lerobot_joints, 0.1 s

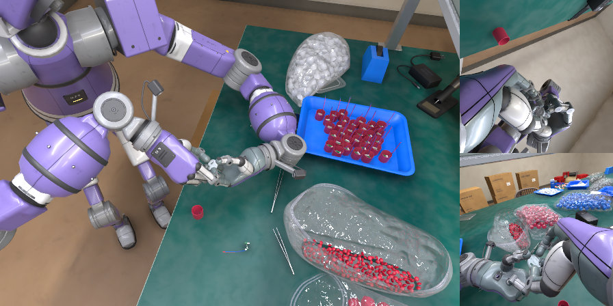R joints 109 9 -78 119 29 -83 120, 455 194 931, 8 66 -75, 100 -6 5, 10, tips 18 28 107, 18 62 108, 6 44 66, -10 42 59. L joints 56 56 -30 85 160 -86 85, 455 198 931, -6 -66 74, 12 74 67, 17, tips 16 -28 124, 24 -60 125, 6 -62 125, -10 -41 59. Torso joints 304. Camera 777 36 1453, -51 32 -80, 52 85 1
{"right_j1.pos": 108.5, "right_j2.pos": 9.4, "right_j3.pos": -78.4, "right_j4.pos": 119.1, "right_j5.pos": 29.0, "right_j6.pos": -83.0, "right_j7.pos": 119.6, "right_grip.pos": 10, "right_thumb_x.pos": 18.0, "right_thumb_y.pos": 28.4, "right_thumb_z.pos": 107.2, "right_index_x.pos": 18.3, "right_index_y.pos": 62.4, "right_index_z.pos": 107.8, "right_middle_x.pos": 6.3, "right_middle_y.pos": 43.7, "right_middle_z.pos": 66.4, "right_ring_x.pos": -10.1, "right_ring_y.pos": 42.3, "right_ring_z.pos": 58.7, "left_j1.pos": 56.2, "left_j2.pos": 55.5, "left_j3.pos": -30.3, "left_j4.pos": 84.6, "left_j5.pos": 160.4, "left_j6.pos": -86.4, "left_j7.pos": 85.0, "left_grip.pos": 18, "left_thumb_x.pos": 15.7, "left_thumb_y.pos": -28.2, "left_thumb_z.pos": 124.4, "left_index_x.pos": 23.7, "left_index_y.pos": -59.5, "left_index_z.pos": 125.3, "left_middle_x.pos": 5.7, "left_middle_y.pos": -61.6, "left_middle_z.pos": 125.2, "left_ring_x.pos": -9.9, "left_ring_y.pos": -40.6, "left_ring_z.pos": 59.2, "t1.pos": 304.1}

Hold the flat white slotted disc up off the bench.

{"right_j1.pos": 108.5, "right_j2.pos": 9.4, "right_j3.pos": -78.4, "right_j4.pos": 119.1, "right_j5.pos": 29.0, "right_j6.pos": -82.9, "right_j7.pos": 119.6, "right_grip.pos": 11, "right_thumb_x.pos": 18.0, "right_thumb_y.pos": 27.4, "right_thumb_z.pos": 107.2, "right_index_x.pos": 18.3, "right_index_y.pos": 63.5, "right_index_z.pos": 107.8, "right_middle_x.pos": 6.3, "right_middle_y.pos": 43.7, "right_middle_z.pos": 66.3, "right_ring_x.pos": -10.1, "right_ring_y.pos": 42.4, "right_ring_z.pos": 58.6, "left_j1.pos": 56.1, "left_j2.pos": 55.5, "left_j3.pos": -30.3, "left_j4.pos": 84.7, "left_j5.pos": 160.4, "left_j6.pos": -86.4, "left_j7.pos": 85.0, "left_grip.pos": 3, "left_thumb_x.pos": 16.4, "left_thumb_y.pos": -38.6, "left_thumb_z.pos": 122.1, "left_index_x.pos": 22.8, "left_index_y.pos": -54.7, "left_index_z.pos": 124.0, "left_middle_x.pos": 5.6, "left_middle_y.pos": -55.9, "left_middle_z.pos": 123.1, "left_ring_x.pos": -9.9, "left_ring_y.pos": -41.6, "left_ring_z.pos": 56.2, "t1.pos": 304.1}
